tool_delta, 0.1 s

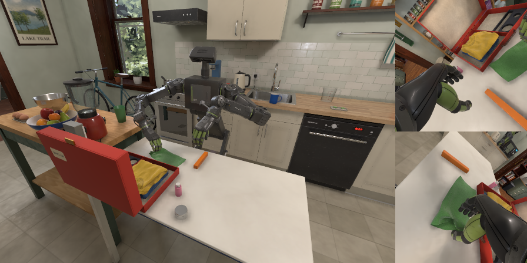R -273 624 999, 2 100 -2, 78 -3 -62, 51, tips 15 14 124, 21 80 126, 4 80 125, -13 81 122, -27 82 109. L 22 470 827, -1 100 0, 73 1 68, 60, tips 15 -9 124, 21 -84 125, 4 -84 126, -13 -84 122, -28 -87 109. Base. Camera 1469, 0 45 89, 100 -1 0

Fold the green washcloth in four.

R500500504500500500501t500500500i500500500m500500500r500500500l500500500 L500500500500500500501t500500500i500500500m500500500r500500500l500500500 B500500500
